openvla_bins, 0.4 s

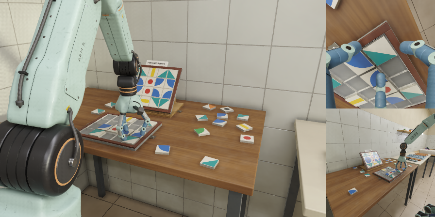R -118 87 914, 1 93 38, -100 2 -3, 66, tips 0 -41 146, 35 20 146, -35 20 147. Base. Camera 471, -1 -93 -37

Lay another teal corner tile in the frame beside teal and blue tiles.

209 141 92 130 206 159 119 128 128 128 128 128 128 128 128 128 128 128 128
